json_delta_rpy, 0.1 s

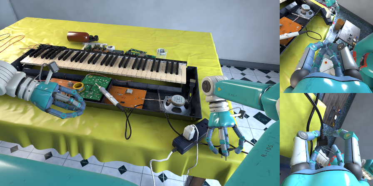R 395 -421 42, -70 -27 -66, -71 40 59, 47, tips 0 -30 123, 30 0 123, 0 30 123, -31 0 123. L 361 39 178, 15 -85 -50, -34 -52 79, 8, tips 0 11 123, 10 0 123, 0 -10 123, -10 0 123. Camera 36 -194 559, 74 13 -66, 18 -98 2

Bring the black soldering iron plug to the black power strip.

{"right": {"position": {"x": 0.6, "y": -0.2, "z": 0.5}, "rotation": {"roll": 0.8, "pitch": 1.2, "yaw": -1.1}, "grip": 0.37}}
